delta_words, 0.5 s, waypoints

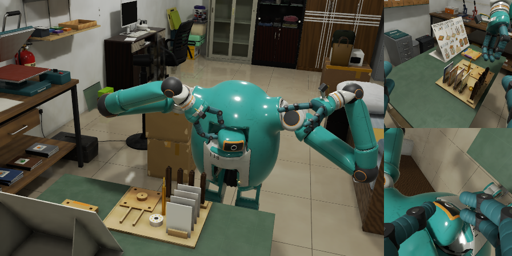R 112 545 1229, 70 70 12, -63 70 -34, 28, tips 0 -23 145, 12 22 146, -12 22 146. L 359 459 1158, -90 29 -33, -35 -3 94, 126, tips 0 75 145, 12 -74 147, -12 -74 147. Base. Camera 873, 2 40 92, 100 -4 0

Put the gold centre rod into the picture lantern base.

R left 109 down 64 near 52 tipnear 21 ccw 18 tipleft 30 open 1i500500500 L right 0 B500500500
